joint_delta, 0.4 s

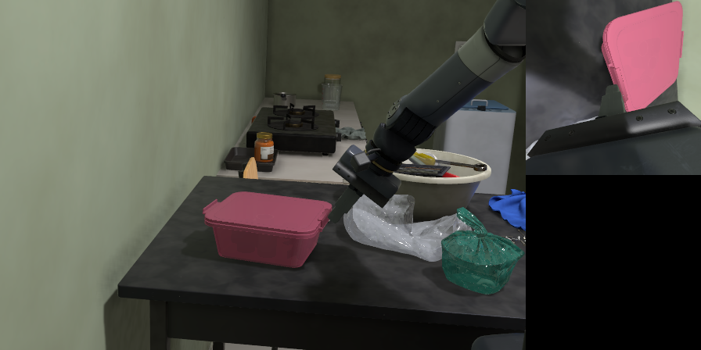R joints -34 37 92 41 30 16, 468 358 837, 18 51 -84, 19 82 54, 0. Torso joints 396. Camera -689 404 1206, 96 8 -25, 9 -100 4

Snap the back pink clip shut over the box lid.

R499491500492504486501
